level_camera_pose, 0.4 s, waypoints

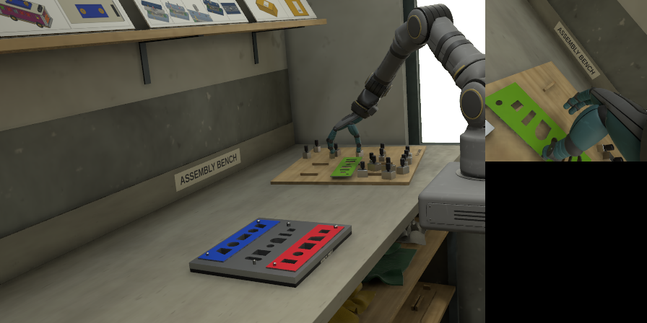R 275 358 1698, 0 100 0, -94 0 33, 65, tips 12 1 104, 18 78 105, 3 78 105. Base. Camera 433, -2 21 98, 99 10 0
R569590675500600500406500533065t500500500i500500500m500500500 B500500500

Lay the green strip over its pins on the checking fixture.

R569601675499600499405499532065
